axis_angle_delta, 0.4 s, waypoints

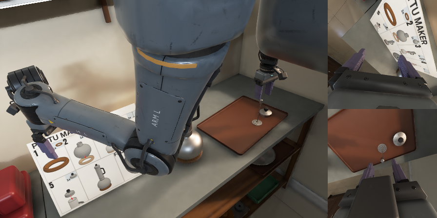R 440 -380 182, 0 0 -100, -1 -100 0, 52. L 448 470 322, 4 0 -100, 76 -65 3, 94. Base. Camera -102 341 712, 76 -30 -57, -44 -89 -12

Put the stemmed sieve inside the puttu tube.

right position: 0.2 -0.1 -3.6; rotation: 0.80 -0.33 0.50 0.1; gripper: 3.2
left position: 0.0 0.0 0.0
base: 0.0 0.0 0.0
